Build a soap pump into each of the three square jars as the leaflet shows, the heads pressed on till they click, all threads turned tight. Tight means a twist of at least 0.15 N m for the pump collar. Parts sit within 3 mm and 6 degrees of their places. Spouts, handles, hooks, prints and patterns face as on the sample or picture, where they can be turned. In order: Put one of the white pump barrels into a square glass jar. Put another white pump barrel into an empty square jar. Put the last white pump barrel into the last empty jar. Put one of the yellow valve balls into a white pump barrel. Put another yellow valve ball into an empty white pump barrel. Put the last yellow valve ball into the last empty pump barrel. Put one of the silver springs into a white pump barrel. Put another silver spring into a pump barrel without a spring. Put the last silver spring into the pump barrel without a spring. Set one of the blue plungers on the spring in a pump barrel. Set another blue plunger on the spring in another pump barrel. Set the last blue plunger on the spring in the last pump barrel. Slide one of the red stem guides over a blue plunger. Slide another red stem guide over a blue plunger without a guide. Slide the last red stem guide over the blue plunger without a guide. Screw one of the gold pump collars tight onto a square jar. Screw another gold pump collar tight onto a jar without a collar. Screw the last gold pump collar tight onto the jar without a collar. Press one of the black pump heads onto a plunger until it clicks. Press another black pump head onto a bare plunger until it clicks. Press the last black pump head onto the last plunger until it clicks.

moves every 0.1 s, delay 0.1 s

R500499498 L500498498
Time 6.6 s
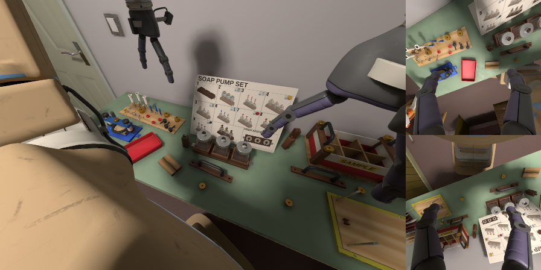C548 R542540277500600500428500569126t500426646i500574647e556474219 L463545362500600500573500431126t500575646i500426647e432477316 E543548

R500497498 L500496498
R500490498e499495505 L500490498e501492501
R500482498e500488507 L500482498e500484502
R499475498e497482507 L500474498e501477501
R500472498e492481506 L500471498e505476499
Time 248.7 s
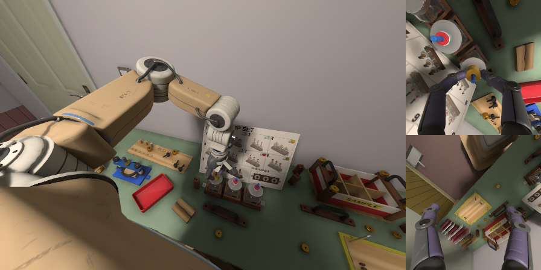C542 R602565232500600500462500593126t500426646i500574647e610491178 L514624327500600500420500440023t500520645i500480646e469532342 E538542

L499498500500528500500t500472486i500540477
L499498500500542500500t500478491i500533484e504492497
L500498500500552500500t500484494i500525490
L500499499500557500500t500482493i500528488
L500499499500557500500t500478491i500532485
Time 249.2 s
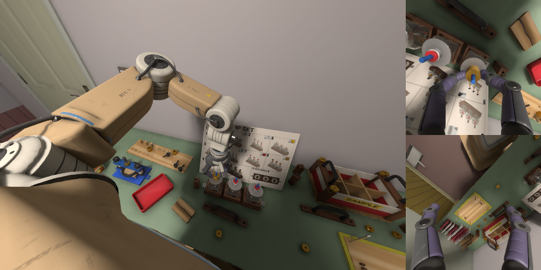C542 R602565232500600500462500593126t500426646i500574647e610491178 L514624327500600500400500492023t500520645i500480646e470529341 E538542

L499499499500559500500t500475488i500536481e504490497
L499499500500558500500t500472486i500539478
L499499500500558500500t500469484i500542474
L500499499500557500500
L500499499500558500500e505491496
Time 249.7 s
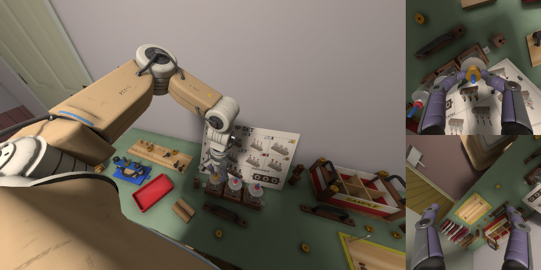C542 R602565232500600500462500593126t500426646i500574647e610491178 L514624327500600500441500581022t500520645i500481646e471525340 E538542

L500499499500557500500
L500499499500558500500
L499499499500559500500
L499499499500558500500e502499499
L499499499500557500500
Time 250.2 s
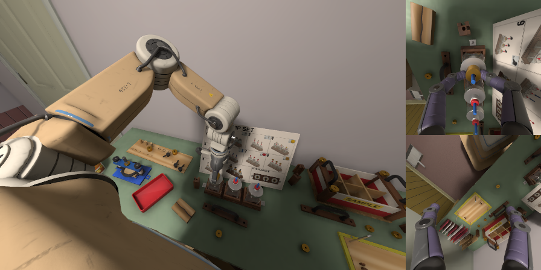C542 R602565232500600500462500593126t500426646i500574647e610490178 L514624327500600500541500591022t500520645i500481645e473521338 E538542

L499499499500557500500e502500499
L499499499500558500500
L499499499500558500500e501501500
L499499499500557500500e500504501
L499499499500559500500
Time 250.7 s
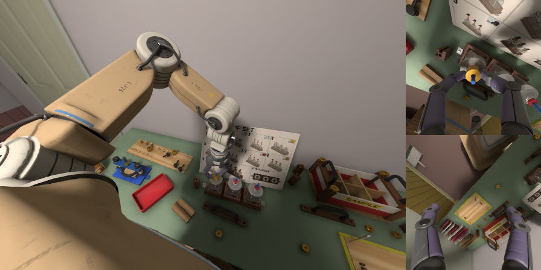C542 R602565232500600500462500593126t500426646i500574647e610491178 L514624327500600500600500503022t500520645i500481645e473521338 E538542

L499499499500559500500e499501501
L499499499500559500500
L499499499500558500500e501502500
L499499499500558500500e498503502
L499499500500557500500
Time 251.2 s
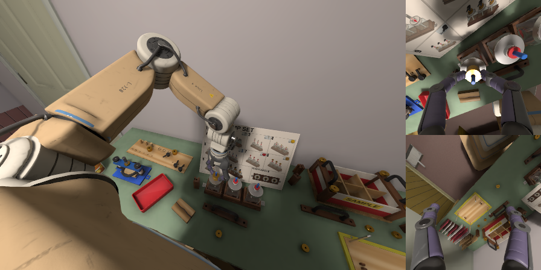C542 R602565232500600500462500593126t500426646i500574647e610491178 L514624326500600501561501421022t500519645i500481645e473520338 E538542

L499499500500549500500
L499499499500538500500t500477489i500534483
L499499499500522500500t500492497i500513496
Lt500501500i500499500
Lt500503500i500497500
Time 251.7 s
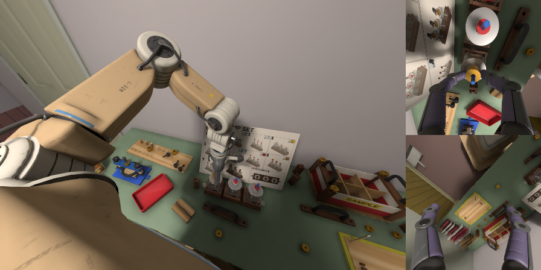C542 R602565232500600500462500593126t500426646i500574647e610490178 L514625327500600501490501400023t500520645i500480646e474520337 E538542

L499499500500500500500t500503500
hold
L499499499500498500500
L499499499500486500500i500499500
L499499499500472499500t500501500
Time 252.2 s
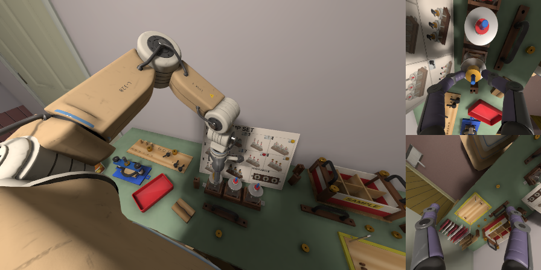C542 R602565232500600500462500593126t500426646i500574647e610491178 L514625327500600501490501401029t500523645i500477646e474520337 E538542

L498499500500457499500
L498499500500447500500
L499499500500443500500
L499499499500442500500e499507502
L499499499500442499500t500501501i500499501
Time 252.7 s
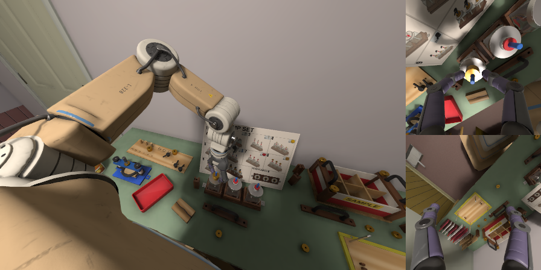C542 R602565232500600500462500593126t500426646i500574647e610491178 L514625327500600500561501421031t500524645i500476646e472523339 E538542

L499498500500443499500
L499499500500442500500i500499500
L499499500500443500500
L499499499500442500500t500501500
L499499499500442500500e500505501
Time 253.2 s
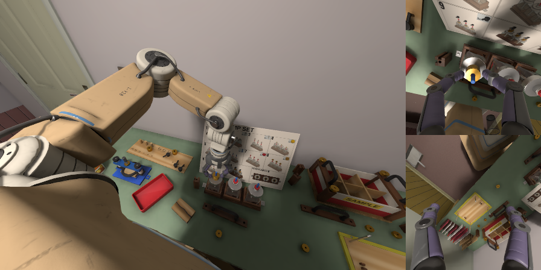C542 R602565232500600500462500593126t500426646i500574647e610490178 L515625327500600500599500513033t500525646i500475646e470528341 E538542

L499499499500441500500
L499499500500443500500
L499499500500442500500e499504501
L499499500500443500500e502499499
L499498499500441500500
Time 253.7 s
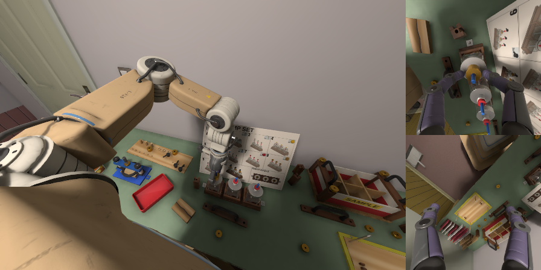C542 R602565232500600500462500593126t500426646i500574647e610491178 L514625327500600500540500592034t500526646i500475646e469531341 E538542

L499498499500441500500e501499500
L499500499500442500500
L499499499501442500500e501503500
L499499500500441499500e500499499
L498498500500443499500
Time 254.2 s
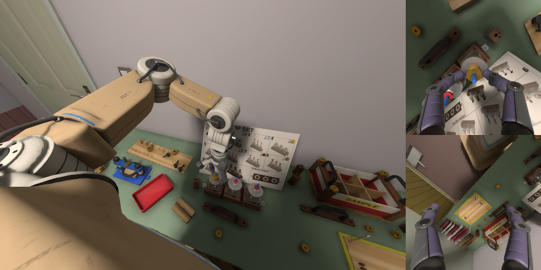C542 R602565232500600500462500593126t500426646i500574647e610491178 L515625327500600500441499580034t500526646i500475646e469531341 E538542

L499497500500451500500e501500500
L499499499500462500500
L500500499500478500500
hold
hold
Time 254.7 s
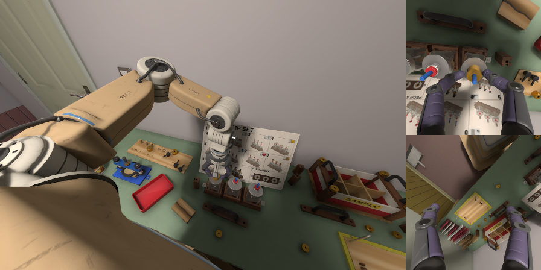C542 R602565232500600500462500593126t500426646i500574647e610491178 L515625327500600500402500517034t500526646i500475646e469532341 E538542

hold
L498498499
L497498499t500495500i500504500
hold
L498499500t500495500i500504500
Lt500495500i500504500
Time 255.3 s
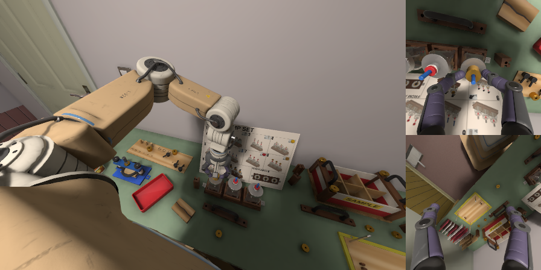C542 R602565232500600500462500593126t500426646i500574647e610491178 L514624326500600500401500517028t500522646i500478646e469532342 E538542

Lt500495498i500507498
Lt500483493i500525490
Lt500472486i500540478
Lt500469483i500544473
L499498499500501500500t500469483i500544473
L499498499500509500500
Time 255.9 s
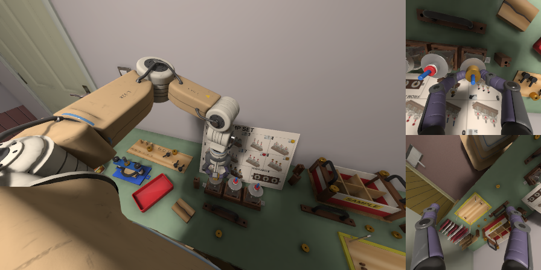C542 R602565232500600500462500593126t500426646i500574647e610491178 L514625327500600500401500517022t500519645i500480646e469532342 E538542

L499498499500520500500t500470484
L499499500500531500500
L499499500500538500500e503493498
L499498500500540500500
L499498499500540500500
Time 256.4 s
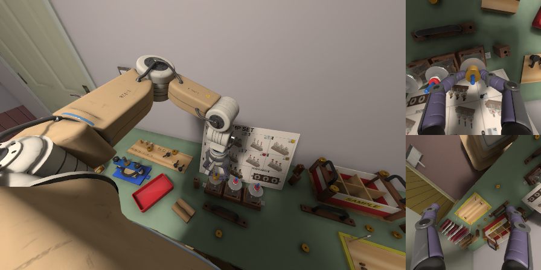C542 R602565232500600500462500593126t500426646i500574647e610491178 L514625327500600500416500554022t500519645i500480646e469530341 E538542

L500498499500534500500
L499498499500527500500
L499499499500520500500
L499499499500515500500
L499498499500515500500
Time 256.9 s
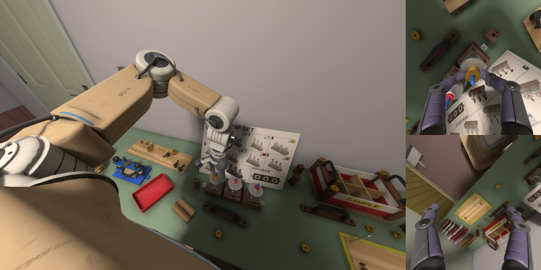C542 R602565232500600500462500593126t500426646i500574647e610490178 L514625327500600500460500592022t500519645i500480646e470528341 E538542

L499498499500517500500e503495498
L499499499500519500500
L499499499500519500500
L499499499500519500500
L499499499500519500500
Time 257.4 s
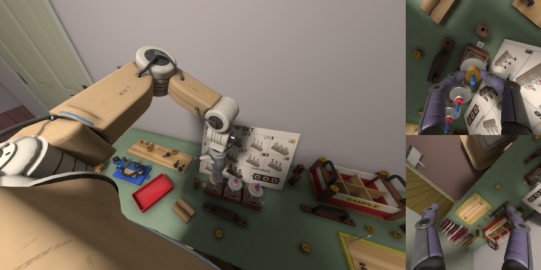C542 R602565232500600500462500593126t500426646i500574647e610490178 L514625327500600500487500599022t500519645i500480646e470526340 E538542

L499499499500519500500
L499499499500519500500
L499499499500519500500
L499499499500520500500
L499499499500520500500
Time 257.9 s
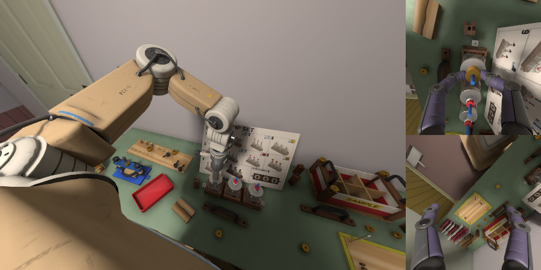C542 R602565232500600500462500593126t500426646i500574647e610490178 L514625327500600500525500597022t500519645i500480646e471525340 E538542

L499499499500519500500e503495498
L499499499500518500500
L499499498500519500500
L499499498500519500500
L499499499500520500500
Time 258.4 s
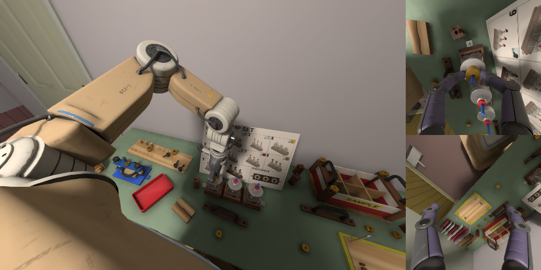C542 R602565232500600500462500593126t500426646i500574647e610491178 L514625327499600500553500585022t500519645i500480646e472523339 E538542

L499499499500520500500
L499499498500519500500
L499499498500514500500
L499499499500499500500
hold
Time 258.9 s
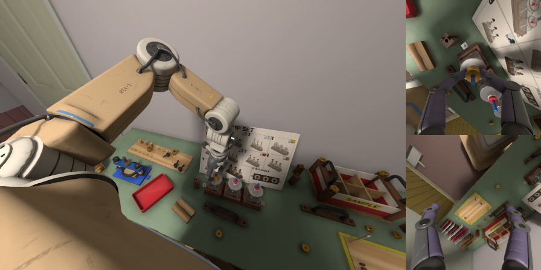C542 R602565232500600500462500593126t500426646i500574647e610491178 L514625327499600501577500564022t500519645i500480646e472522339 E538542

hold
hold
hold
L499499499500502500500
L499499499500504500500
L499499499500506500500
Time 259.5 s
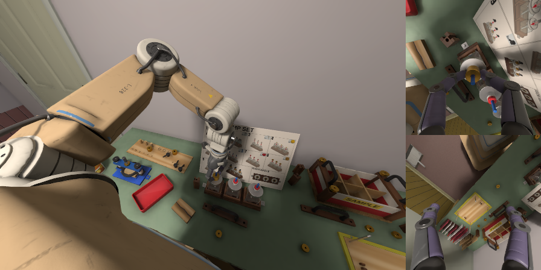C542 R602565232500600500462500593126t500426646i500574647e610491178 L514625327499600500575500567022t500519645i500480646e472523339 E538542

L499499499500506500500
L499499499500504500500
hold
hold
L499499499500492500500
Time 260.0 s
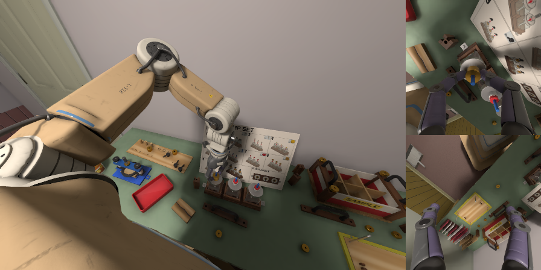C542 R602565232500600500462500593126t500426646i500574647e610491178 L514625327499600500578500562022t500519645i500480646e472522339 E538542

L499499499500485500500t500477490i500535482
L499499499500488499500t500492497i500513496
Lt500501500i500499500
L499499499500499500500t500503500i500497500
Lt500503500i500497500
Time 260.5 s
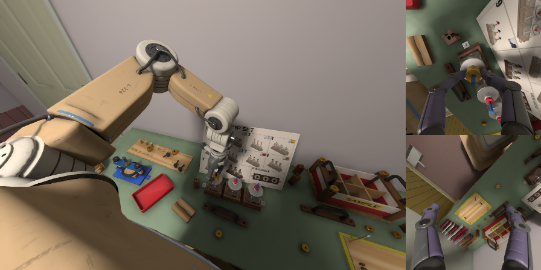C542 R602565232500600500462500593126t500426646i500574647e610491178 L514625327500600500568500573026t500521645i500479646e472523339 E538542

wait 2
Li500499500
L499498500t500502500i500498500
L498493501i500498500
L495489504500499500500t500502500i500498500
L488490510500492500500t500502500
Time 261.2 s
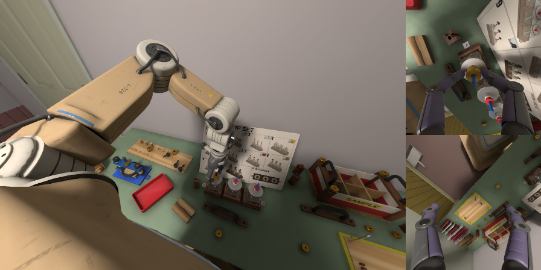C542 R602565232500600500462500593126t500426646i500574647e610491178 L514623327499600500568500573033t500525645i500475646e471522339 E538542

L481495516500484500500
L478498519500478500500i500499500
L479500520500474500500e479502506
L479502520500469500500e480502505
L479502519500466500500e479505505
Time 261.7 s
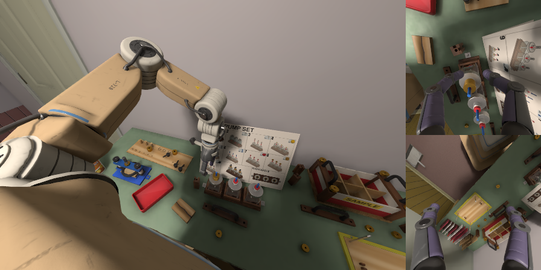C542 R602565232500600500462500593126t500426646i500574647e610491178 L505622336499600500539500592036t500527645i500474646e459522343 E538542

L478503519500463500500
L478503519501460500500
L479502519501458501500
L479502519500456501500
L479503519500455500500
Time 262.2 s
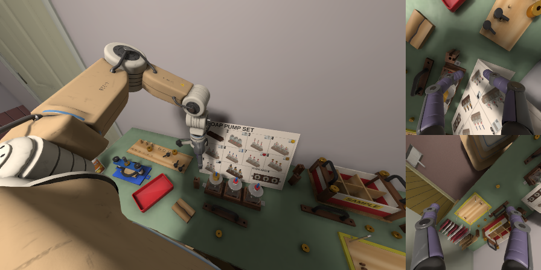C542 R602565232500600500462500593126t500426646i500574647e610491178 L494624346499600500470500595036t500527645i500474646e448526345 E538542

L478503519501453500500e481505501
L478502519501452500500
L479502519500452500500
L479503518500453500500
L480503518500453500500
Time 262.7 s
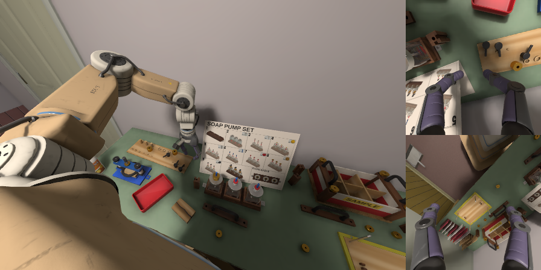C542 R602565232500600500462500593126t500426646i500574647e610491178 L484626356499600499412500548036t500527645i500474646e439529345 E538542

L479502519501453501500
L479502519501455501500e491504499
L479502519501456500500
L480502518501458500500
L479503518501460500500
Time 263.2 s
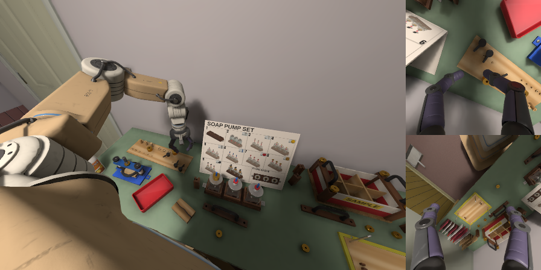C542 R602565232500600500462500593126t500426646i500574647e610491178 L474628366499600499405499468036t500527645i500474646e432533344 E538542

L480504518501463500500
L480506518501467500500
L481509517501470500500
L483514514500474500500
L486518511500479500500
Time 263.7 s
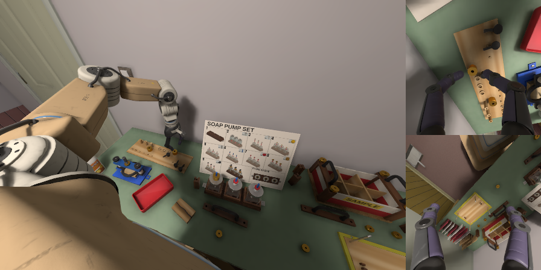C542 R602565232500600500462500593126t500426646i500574647e611491178 L464631376500600499444499417036t500527645i500474646e428537344 E538542

L492518507501487500500
L497514503501494500500
L500507500
hold
hold
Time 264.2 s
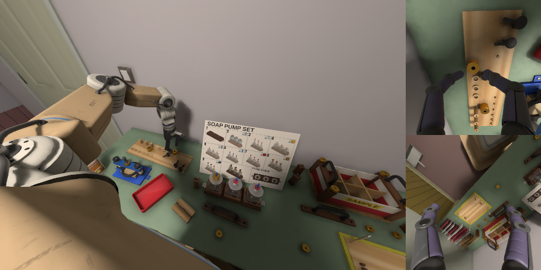C542 R602565232500600500462500593126t500426646i500574647e611491178 L460640379500600499464499407036t500527645i500474646e430543344 E538542

hold
hold
hold
L500498498
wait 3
L501502499
L501507499501499500500
L500512498e507504502
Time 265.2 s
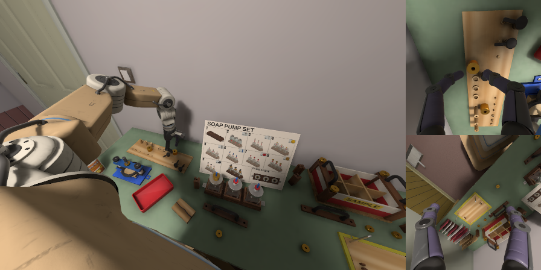C542 R602565232500600500462500593126t500426646i500574647e611491178 L460640379500600499464500407036t500527645i500474646e430543344 E538542

L499514498e507505501
L500511499
L500507499
L500502499
hold
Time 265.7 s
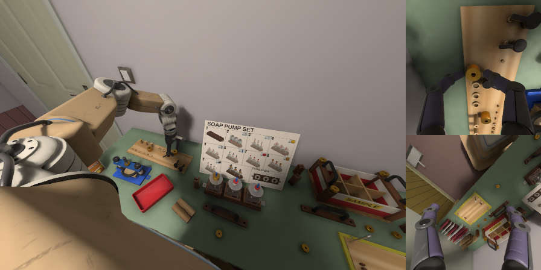C542 R602565232500600500462500593126t500426646i500574647e611491178 L460647379500600500464500407037t500527645i500474646e432546344 E538542

hold
Lt500496500i500504500
hold
Li500504500
Lt500496500i500504500
